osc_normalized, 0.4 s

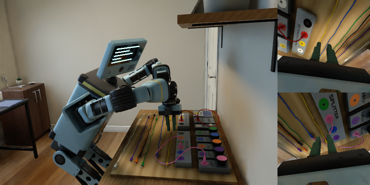R 519 -212 150, 7 -19 -98, 97 -20 11, 19. L 471 103 154, 7 16 -98, -97 -23 -11, 19. Base. Camera 587 -1313 631, -20 95 -25, 98 19 -6

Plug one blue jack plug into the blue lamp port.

[-0.275, 0.347, -0.117, -0.435, 0.110, 0.121, 0.65, -0.151, 0.580, -0.134, 0.434, 0.126, -0.124, 0.66, 0.000, 0.000, 0.000]
